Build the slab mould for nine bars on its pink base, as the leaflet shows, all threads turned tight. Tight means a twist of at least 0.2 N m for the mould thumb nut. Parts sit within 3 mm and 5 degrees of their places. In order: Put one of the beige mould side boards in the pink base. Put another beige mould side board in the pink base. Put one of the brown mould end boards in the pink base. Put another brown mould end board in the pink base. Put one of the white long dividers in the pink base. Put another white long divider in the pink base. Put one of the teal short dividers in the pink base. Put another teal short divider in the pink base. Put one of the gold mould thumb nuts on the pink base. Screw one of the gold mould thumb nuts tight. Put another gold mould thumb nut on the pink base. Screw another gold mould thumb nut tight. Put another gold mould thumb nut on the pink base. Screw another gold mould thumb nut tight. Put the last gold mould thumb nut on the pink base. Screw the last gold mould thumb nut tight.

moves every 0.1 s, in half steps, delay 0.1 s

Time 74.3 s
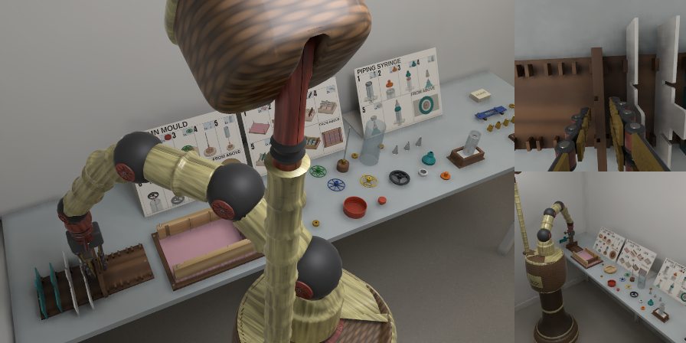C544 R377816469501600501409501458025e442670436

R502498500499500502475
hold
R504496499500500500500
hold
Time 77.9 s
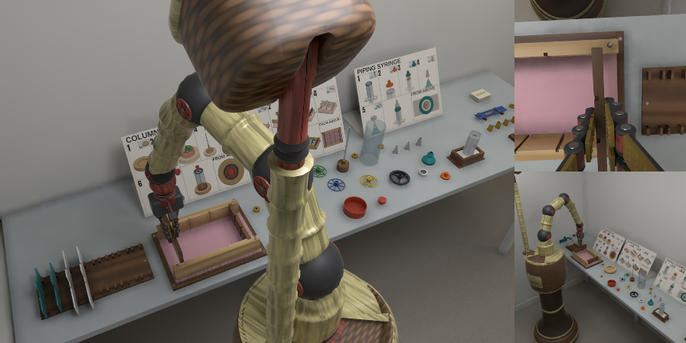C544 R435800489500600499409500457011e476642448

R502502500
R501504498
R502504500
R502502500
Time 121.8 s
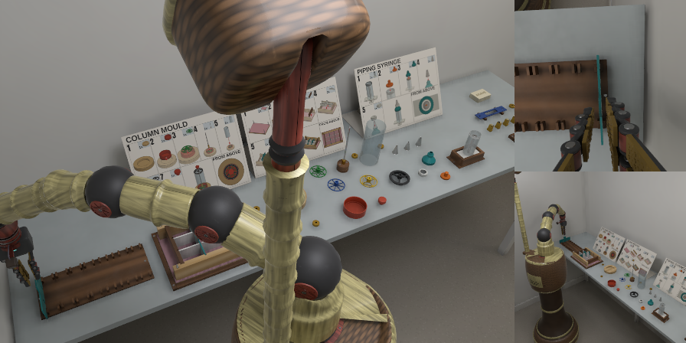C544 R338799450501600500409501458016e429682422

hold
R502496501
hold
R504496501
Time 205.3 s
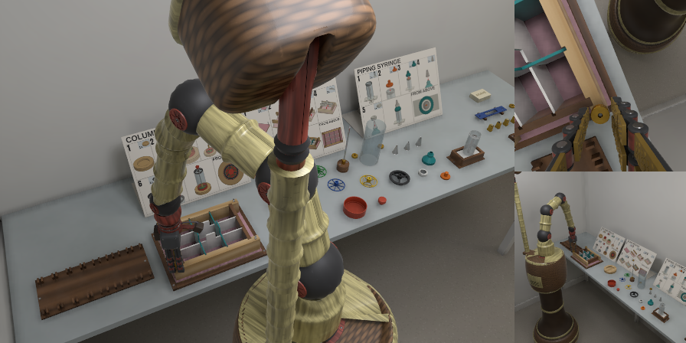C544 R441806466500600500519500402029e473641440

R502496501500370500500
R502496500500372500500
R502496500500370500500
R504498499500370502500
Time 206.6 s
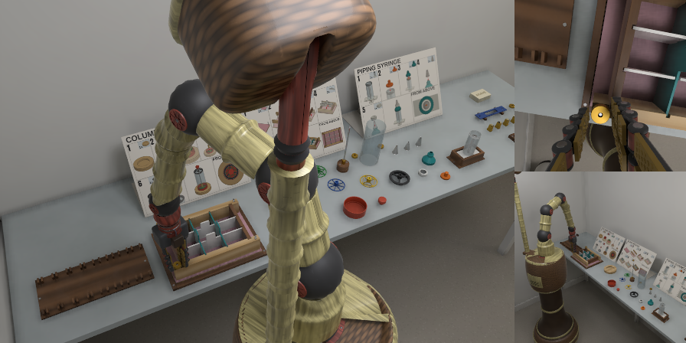C544 R441806466501600500579500561029e473641439

hold
R504496499
hold
R504496499
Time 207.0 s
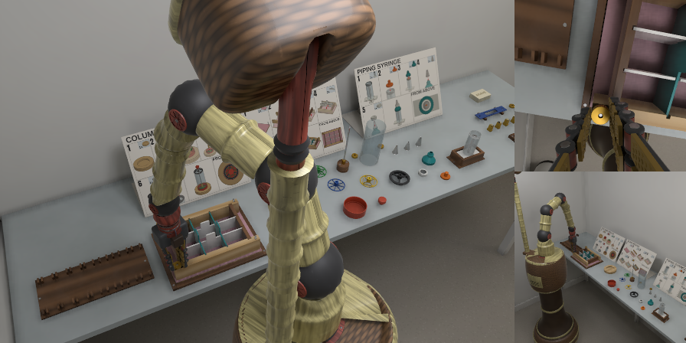C544 R440806467501600500579500561023e473641439

hold
hold
hold
hold
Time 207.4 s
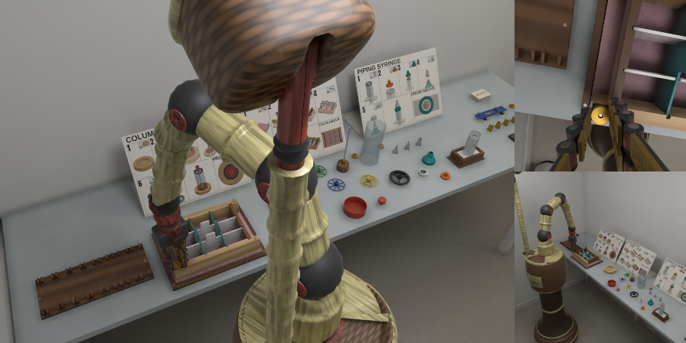C544 R440806467501600500579500561023e473641439

R504496499500528500500
R504496499500574500500
R504496499500612500500
R504496499500628500500
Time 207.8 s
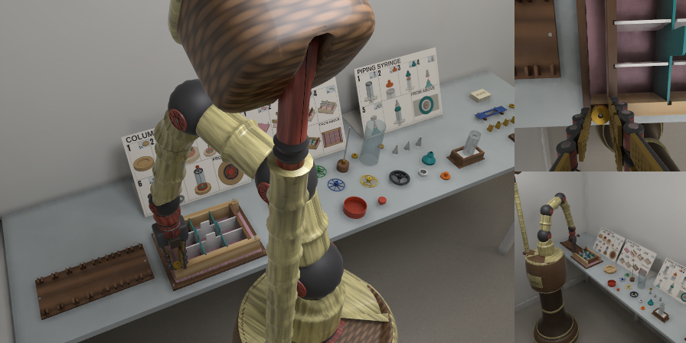C544 R441806467501600500594499534022e473641439

R504496499500632500500
R504496499500632500500
R504496499500630500500
R504496499500630500500
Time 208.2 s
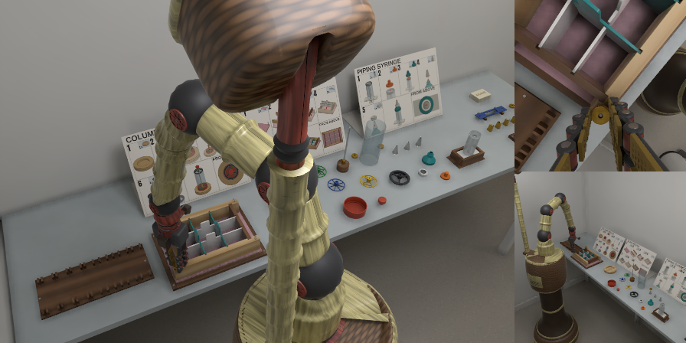C544 R441806467501600500585499447022e473641439

R504496499500630500500
R502496500500630500500
R502496500500630500500
R502496500500630500500
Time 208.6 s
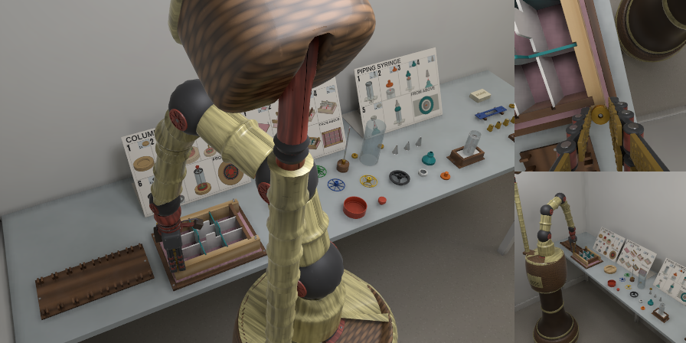C544 R441806467501600500512499401022e473641440

R502496500500630500500
R502496501500630500500
R502496501500630500500
R502496501500630500500
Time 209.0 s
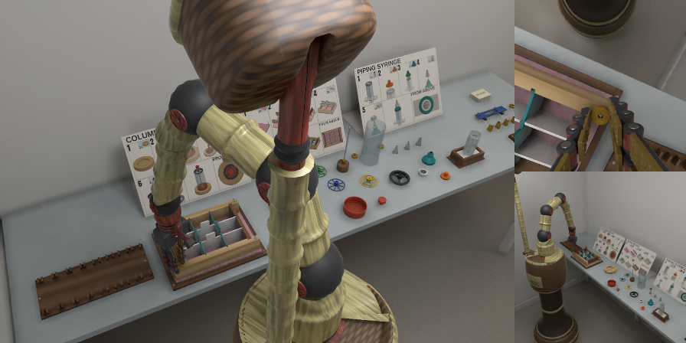C544 R441806466501600499429500429022e473641440

R502496501500628500500
R502496501500628500500
R502496501500630500500
R502496501500630500500
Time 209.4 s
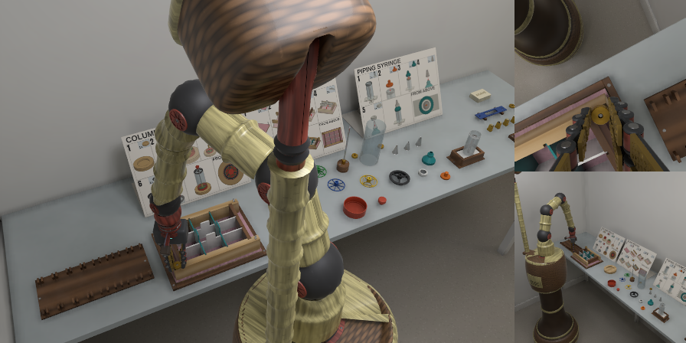C544 R441806466500600499401500511022e473641440

R504496501500630500500
R504496501500630500500
R504496501500630500500
R504496501500628500500
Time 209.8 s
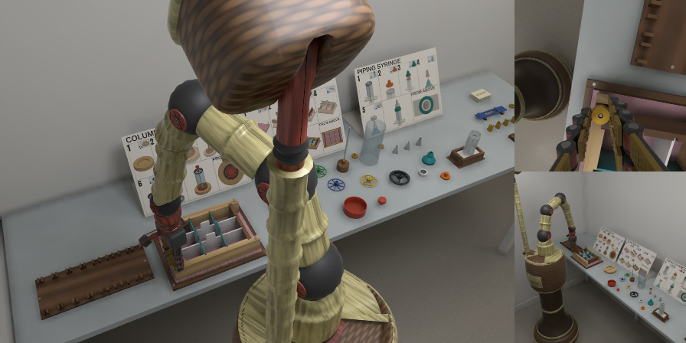C544 R441806466500600499447500585022e473641440

R504496501500628498500
R504496501500630498500
R504496501500602500500
R504496501500554500500
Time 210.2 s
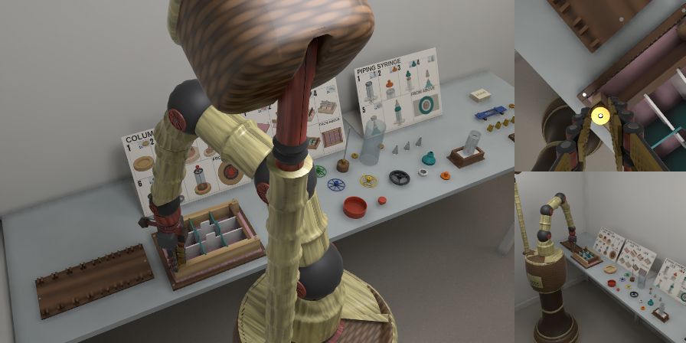C544 R441806466500600500532500595022e473641440

R504496499500516500500
hold
hold
R504496501500500500510
R504496501500500500507
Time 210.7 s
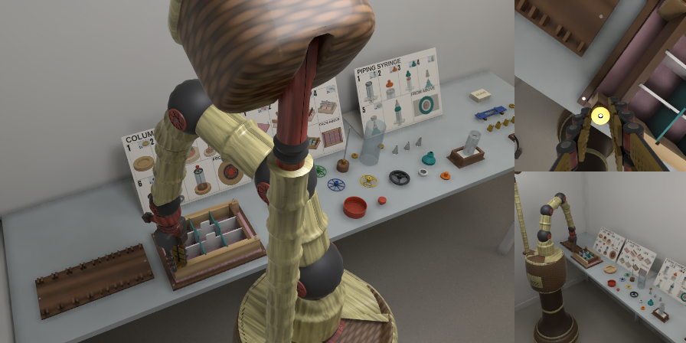C544 R441806466500600500545500589022e473641440

hold
hold
R502498500500492500500
R502498500500450500500
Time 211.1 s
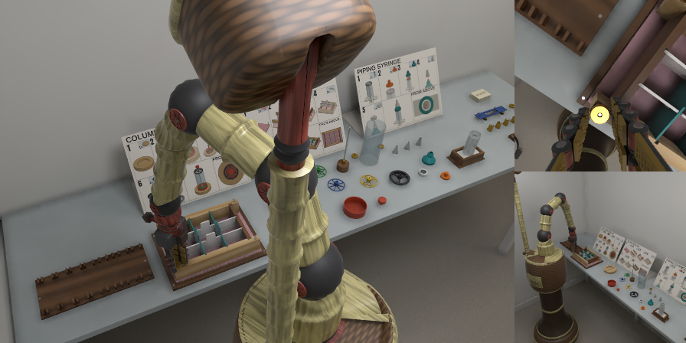C544 R441806467500600500545500589030e473641440

R502498500500404500500
R504496499500376500500
R504496499500372500500
R504496499500370500500
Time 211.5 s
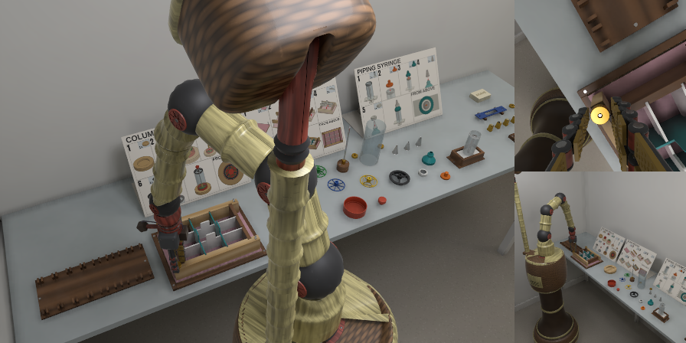C544 R441806466501600500492500600030e473641440

R504498501500370500500
R504498501500370500500
R502498501500372500500
R502496500500372500500
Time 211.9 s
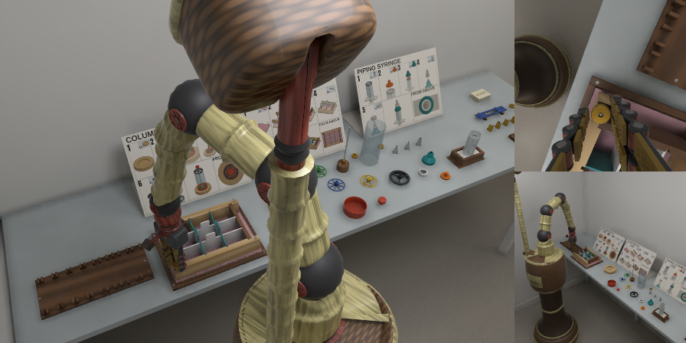C544 R441806466501600500417500556030e473641440

R502496501500370500500
R504496501500370500500
R502496501500370500500
R502498500500372500500
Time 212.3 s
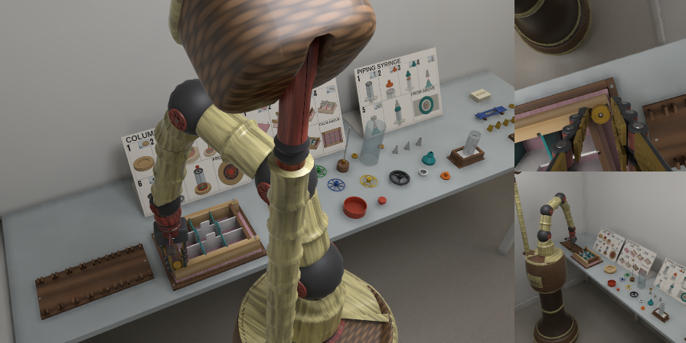C544 R441806467500600500405500470030e473641440

R502498500500372500500
R502498501500370500500
R502496501500370500500
R502496501500370500500
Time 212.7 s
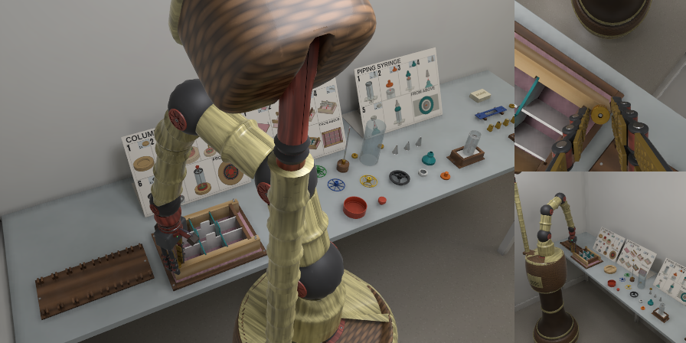C544 R441806467500600500475500403030e473641440

R504496499500372500500
R502496500500372500500
R502498500500370500500
R502498500500370500500
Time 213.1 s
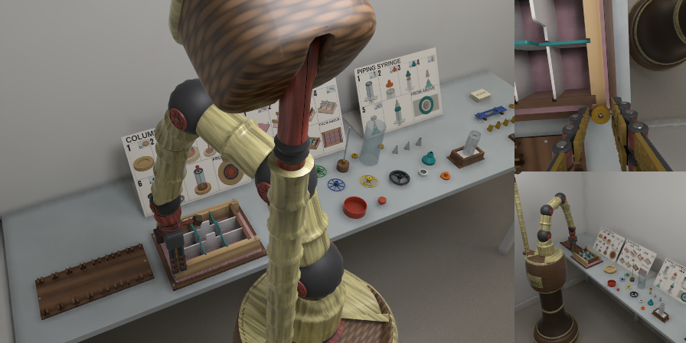C544 R441806467500600500550499413030e473641440

R504498499500370500500
R502496500500370500500
R502496500500370502500
R502496500500372502500
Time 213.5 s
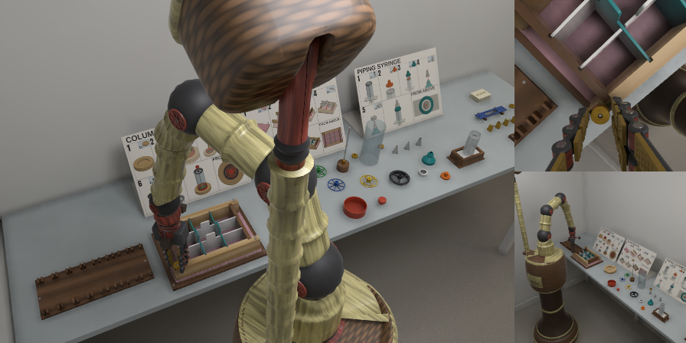C544 R441806467501600500599499486030e473641440

R504498499500380500500
R504498499500420500500
hold
hold
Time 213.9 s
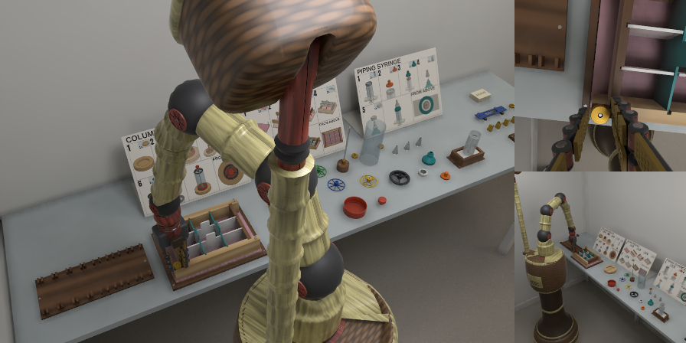C544 R441806466501600500580500559030e473641440

R502496501
R502496501500500500500
hold
hold
R502496500500500500482
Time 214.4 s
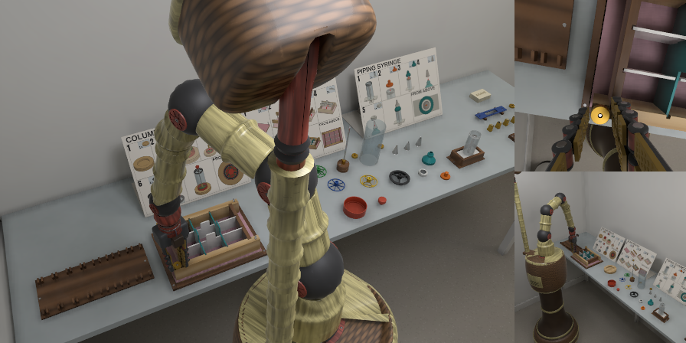C544 R441806467501600500579500561030e473641440

hold
hold
R504498499
hold
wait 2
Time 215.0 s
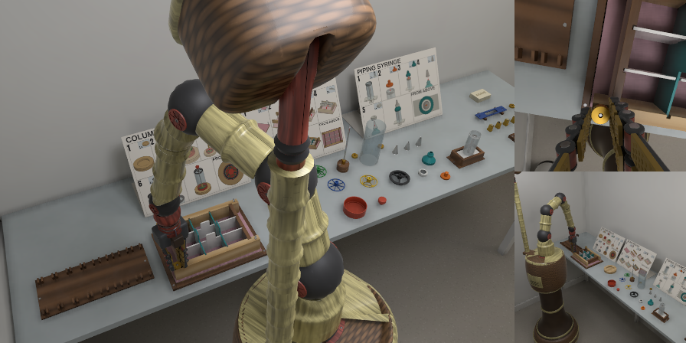C544 R441806466501600500579500561023e473641440

hold
hold
hold
R504498501500528500500
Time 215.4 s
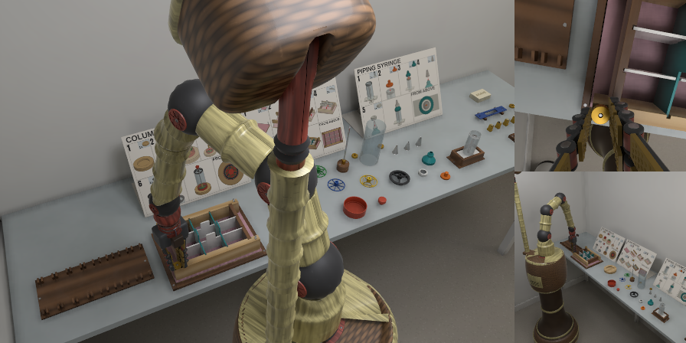C544 R441806466501600500579500561023e473641440

R504498501500574500500
R504498501500612500500
R504498501500628500500
R504498501500630500500
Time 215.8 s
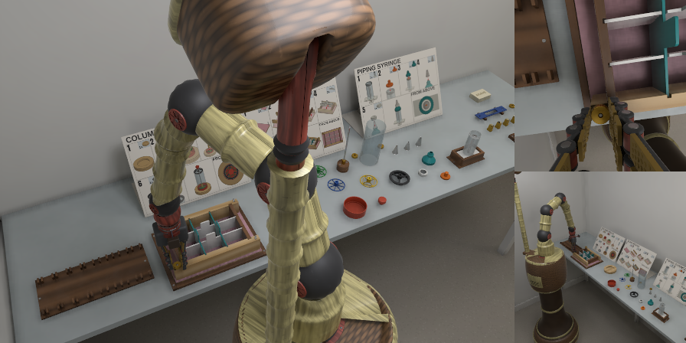C544 R441806467501600500597500523022e473641440

R504498501500630500500
R504498499500628500500
R504498499500628500500
R504498499500630500500
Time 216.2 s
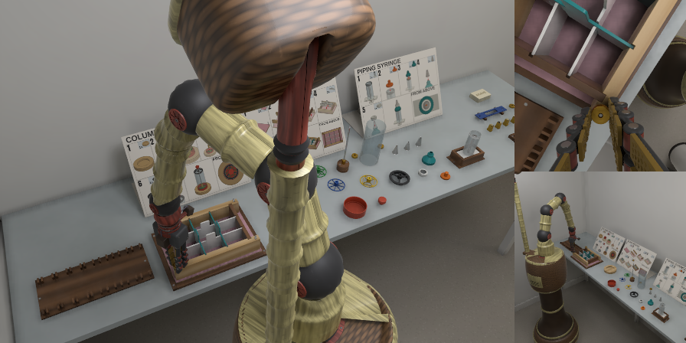C544 R441806467500600500578499438022e473641440

R504498499500630500500
R504498499500630500500
R504498499500630500500
R504498499500630500500
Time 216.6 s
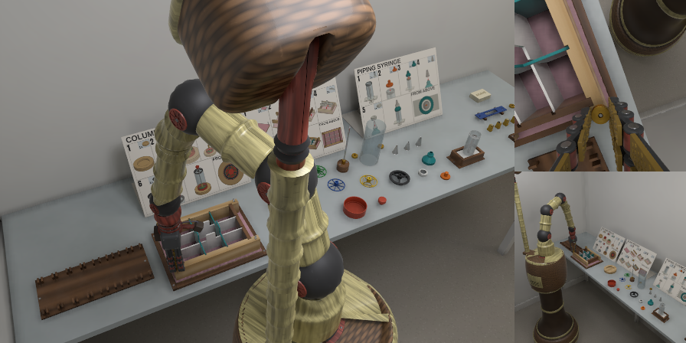C544 R441806467500600500500500400022e473641440

R502498501500628500500
R502498501500628500500
R502498500500630500500
R502498500500630500500
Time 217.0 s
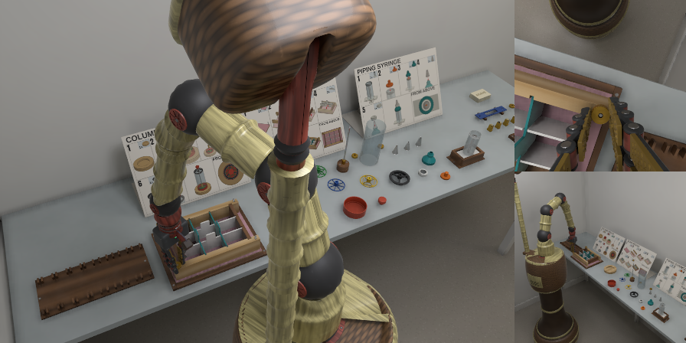C544 R441806466500600500422500437022e473641440

R502498500500630500500
R502498501500630500500
R502498501500630500500
R502498501500630500500
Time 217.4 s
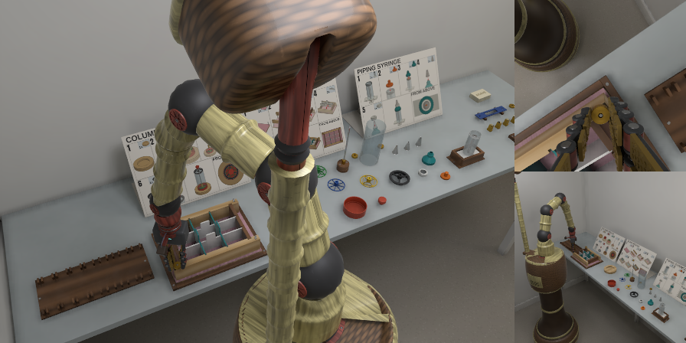C544 R441806466500600500402500522022e473641440

R502498501500628500500
R502498501500628500500
R502498501500630500500
R502498501500630500500
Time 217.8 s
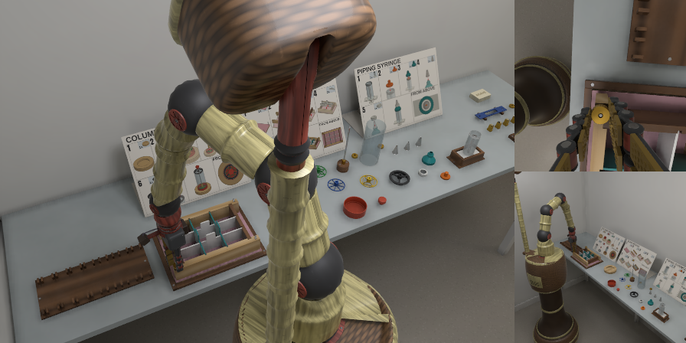C544 R441807466500600500456500590022e473641440

R502498501500630500500
R504498501500602500500
R504498501500554500500
R504498501500516500500
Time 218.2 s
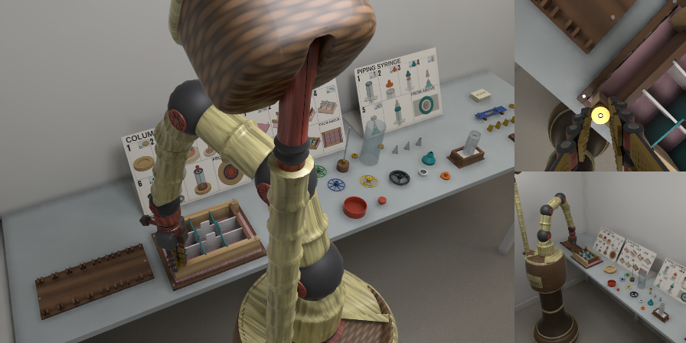C544 R441807466500600500538500592022e473641440

hold
hold
R504498501500500500510
R504498501500500500507
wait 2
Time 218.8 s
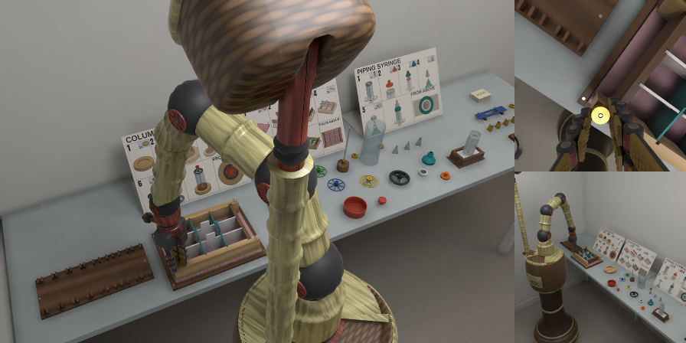C544 R441807466500600500545500589022e473641440

hold
hold
R501496498500490500500
R501496498500450500500
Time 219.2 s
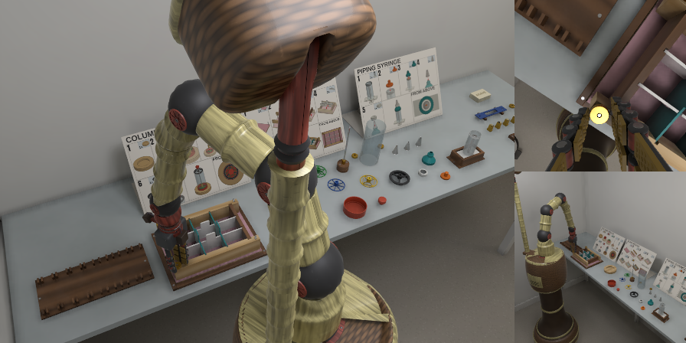C544 R441807467501600500545500589030e473641440

R502496500500404500500
R502496501500378500500
R504498501500372500500
R504498499500372500500
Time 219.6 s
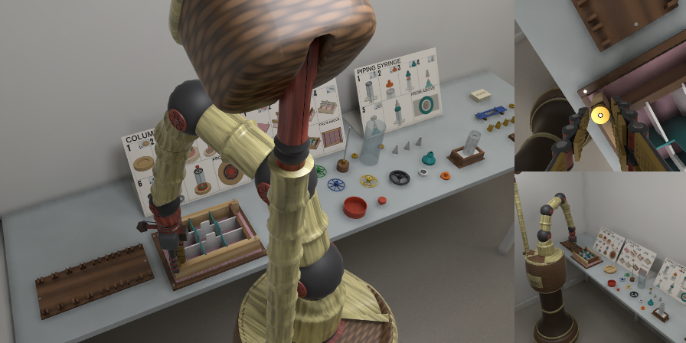C544 R441807466501600500493500600030e473641440

R504498499498370500500
R502496500498370500500
R504496501500372500500
R504496501500372500500
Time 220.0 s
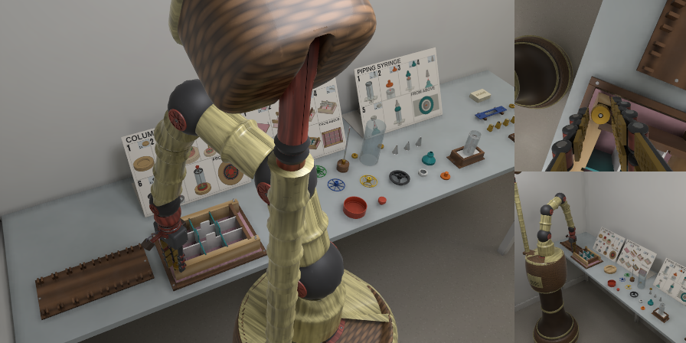C544 R441807466501600499412501547030e473641440

R504496501500372500500
R502498501500370500500
R502498501500370500500
R502498500500372500500
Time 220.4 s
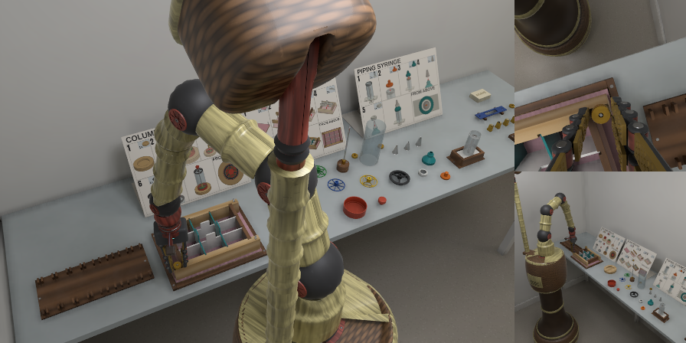C544 R441807467501600500404501471030e473641440

R502496501500372500500
R502496500500372500500
R502496501500370500500
R502498500500370500500
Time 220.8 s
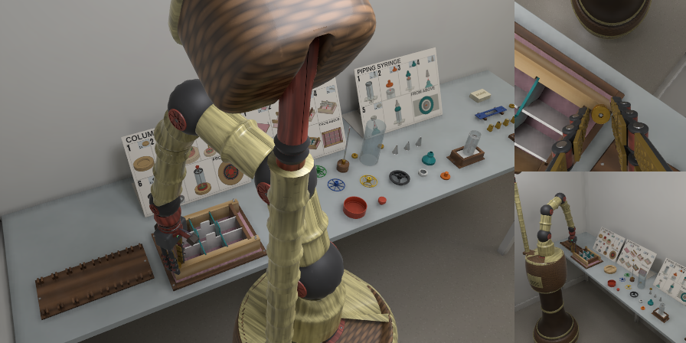C544 R441807467501600500462500407030e473641440

R502498501500380500500
R502498500500422500500
R502496500500468500500
hold
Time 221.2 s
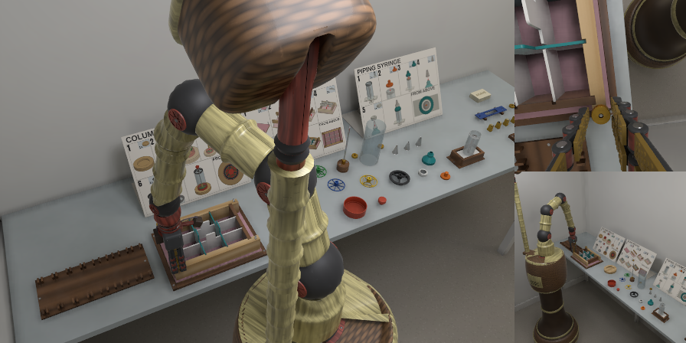C544 R441807467501600500538500408030e473641440

hold
hold
R504498501500500500482
hold
hold
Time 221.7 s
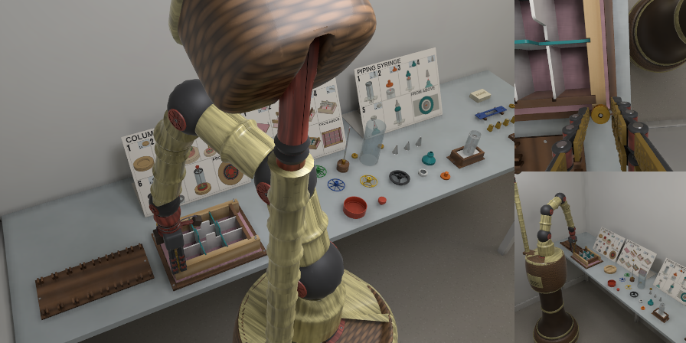C544 R441807467501600500540500409030e473641440

hold
R502496500
hold
hold
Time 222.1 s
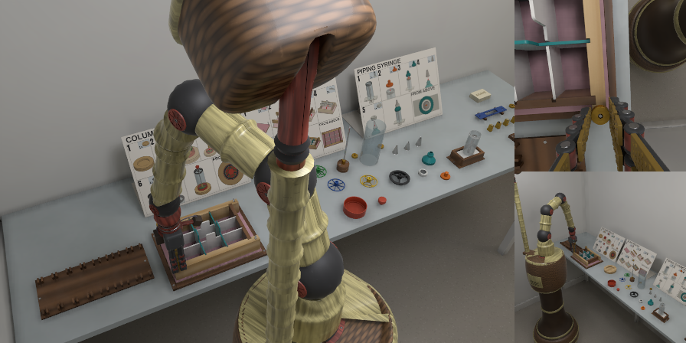C544 R441807467501600500540500409023e473641440

hold
hold
hold
R502496500500526502500
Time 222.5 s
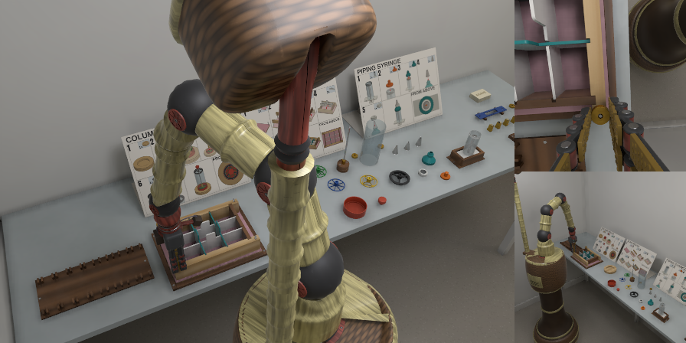C544 R441807467501600500540500409023e473641440

R502496501499574502500
R502496501500612502500
R502496501500626500500
R502496501500628500500
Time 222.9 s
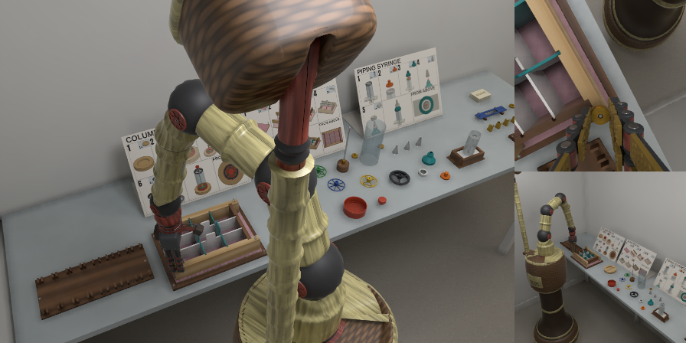C544 R441807467501600500488500401022e473641440

R502496501500630500500
R502496501500630500500
R502496501500628500500
R502496501500628500500
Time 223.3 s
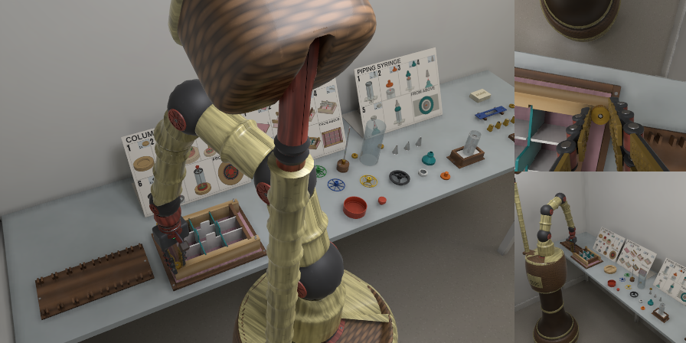C544 R441807466501600499415500447022e473641440

R502496501500630500500
R504496501502630500500
R504496501502630500500
R504496501500630500500
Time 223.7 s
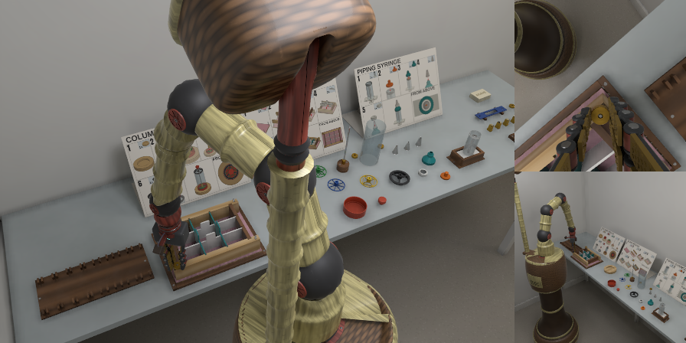C544 R441807466501600499406501533023e473641440

R504496499500632500500
R504496501500632500500
R504496499500630500500
R504496501500630500500
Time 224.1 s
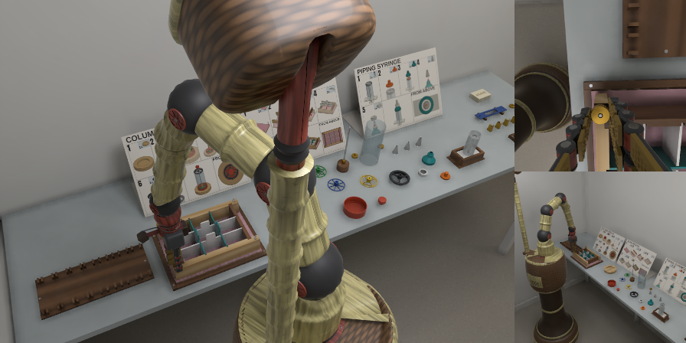C544 R441807466500600499466501594023e473641440

R506496501502632500500
R502496500500606500500
R504496501500560500500
hold
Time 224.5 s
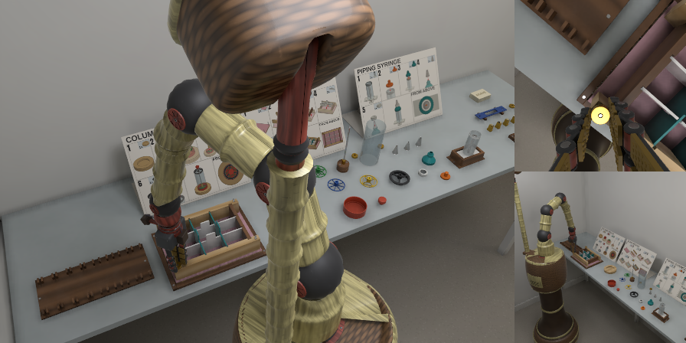C544 R441807466500600499542500591023e473641440

hold
hold
R502496501500500500512
hold
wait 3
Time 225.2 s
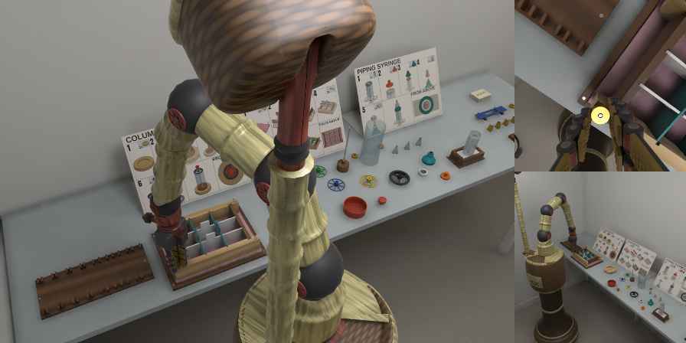C544 R441807466500600499545501589022e473641440

hold
hold
R503498497
hold
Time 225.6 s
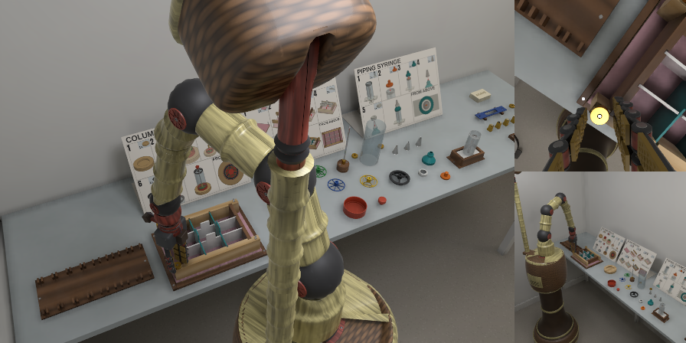C544 R441807467500600499545501589035e473641440

hold
hold
R504474501
R504452501
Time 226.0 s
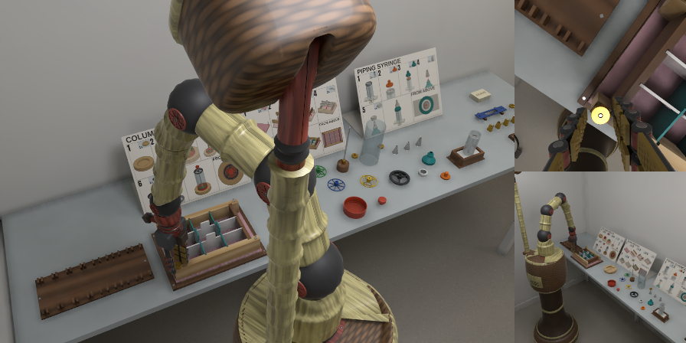C544 R441807466500600499545501590035e473641440

R502432501
R503434497
R502454500
hold
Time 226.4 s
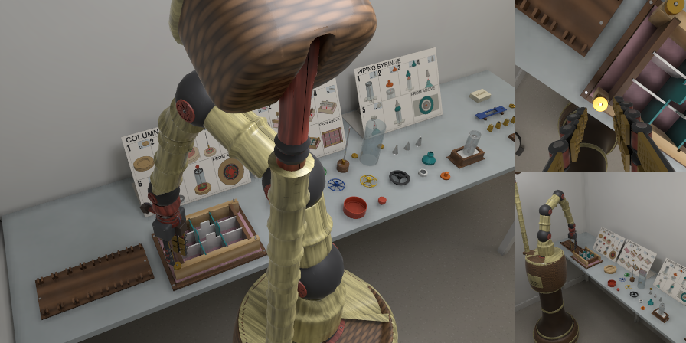C544 R441794466500600500545500590035e478633436

hold
hold
hold
R504496499 B499499500
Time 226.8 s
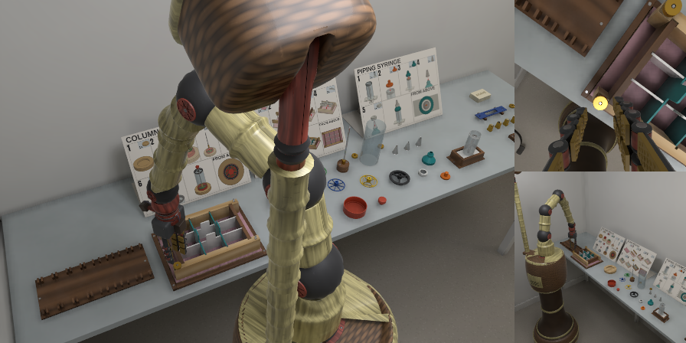C544 R441794467500600499545500590035e479632435

B497494500
B494488500
B491480500
B488474500
